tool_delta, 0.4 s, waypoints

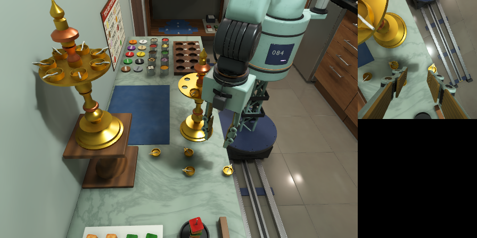R 136 561 489, 0 100 1, 86 0 -52, 56. Camera 726, 1 70 71, 100 -1 0

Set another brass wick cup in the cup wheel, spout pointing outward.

R501566594499499506500
